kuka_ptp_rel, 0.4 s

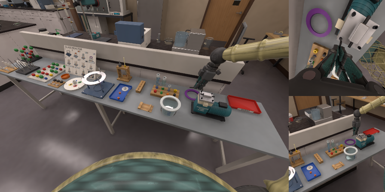R joints 144 49 20 108 -57 -56 -52, 695 -385 208, 3 12 -99, -98 18 -1, 4. Torso joints 624. Base. Head 0 46. Camera 131 -1 694, 70 0 -72, 0 -100 0

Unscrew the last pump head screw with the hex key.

PTP_REL {A1 -2.82, A2 5.11, A3 6.48, A4 0.56, A5 -3.69, A6 -10.58, A7 -43.50}
GRIP(0.0)
